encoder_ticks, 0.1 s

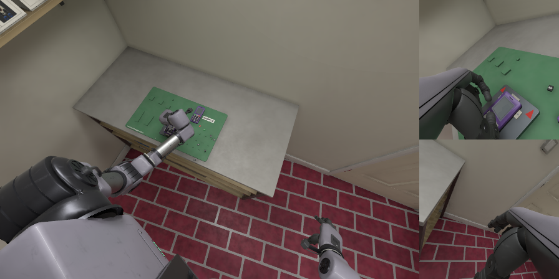R joints -9 36 105 -151 56 -170, 428 -319 131, 0 0 -100, 100 0 0, 96, tips 15 -12 123, 26 105 124, 5 106 125, -16 106 122, -40 102 103. L joints -2 17 83 -23 -84 100, 374 503 67, 4 5 -100, 10 -99 -4, 9, tips 16 -29 109, 22 -64 110, 5 -43 74, -11 -40 66, -27 -37 59. Torso joints 621. Base. Head 45 68. Camera 201 40 889, 27 27 -92, 70 -71 0
1942,2456,3241,330,2690,119,96,15,-12,123,26,105,124,5,106,125,-16,106,122,-40,102,103,2021,2237,2996,1785,1095,3188,9,16,-29,109,22,-64,110,5,-43,74,-11,-40,66,-27,-37,59,621,0,0,2048,2554,2818

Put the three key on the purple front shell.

1942,2455,3241,330,2690,118,96,15,-12,123,26,105,124,5,106,125,-16,106,122,-40,102,103,2029,2263,2989,1825,1222,3032,9,16,-29,109,22,-64,109,5,-43,74,-11,-40,66,-27,-37,59,621,0,0,2048,2554,2818
